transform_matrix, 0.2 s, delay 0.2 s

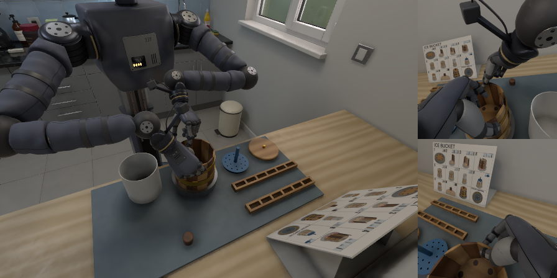R 525 -35 1041, -6 58 -81, 99 -9 -13, 0, tips 15 38 125, 16 56 126, 6 45 63, -10 43 56, -22 42 51. L 414 -41 1067, 21 -40 -89, -97 -15 -17, 37, tips 15 -11 125, 15 -83 126, 6 -43 75, -10 -40 66, -21 -39 59. Base. Camera 843 -290 1530, -56 49 -67, 63 78 5
right matrix: 0.148 0.987 -0.059 0.525 0.811 -0.086 0.579 -0.035 0.567 -0.133 -0.813 1.041; gripper: 0.000; thumb: 0.015 0.038 0.125; index: 0.016 0.056 0.126; middle: 0.006 0.045 0.063; ring: -0.010 0.043 0.056; little: -0.022 0.042 0.051
left matrix: 0.066 -0.975 0.214 0.414 -0.906 -0.148 -0.397 -0.041 0.419 -0.168 -0.892 1.067; gripper: 0.037; thumb: 0.015 -0.011 0.125; index: 0.015 -0.083 0.126; middle: 0.006 -0.043 0.075; ring: -0.010 -0.040 0.066; little: -0.021 -0.039 0.059
base: 0.000 0.000 0.000

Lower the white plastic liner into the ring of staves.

right matrix: 0.147 0.987 -0.060 0.525 0.810 -0.086 0.579 -0.035 0.567 -0.134 -0.813 1.042; thumb: 0.016 0.048 0.122; index: 0.018 0.048 0.123; middle: 0.006 0.045 0.062; ring: -0.010 0.043 0.055; little: -0.021 0.042 0.051
left matrix: 0.091 -0.977 0.195 0.415 -0.903 -0.163 -0.398 -0.055 0.421 -0.140 -0.896 1.042; index: 0.015 -0.082 0.126; ring: -0.010 -0.040 0.065; little: -0.021 -0.039 0.060
